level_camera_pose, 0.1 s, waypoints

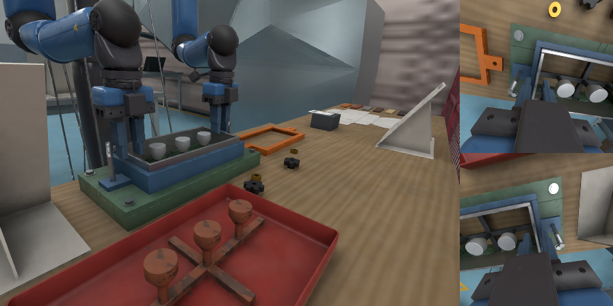R -190 175 446, 0 100 0, -64 0 -77, 24. L -20 175 652, 0 100 0, -64 0 -77, 24. Base. Camera 279, 2 36 93, 100 -5 0
R452544362500600500436500423024 L495544413500600500436500423024 B500500500

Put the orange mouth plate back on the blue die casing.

R453537362500600501436500423024 L495537413500600500437500423024
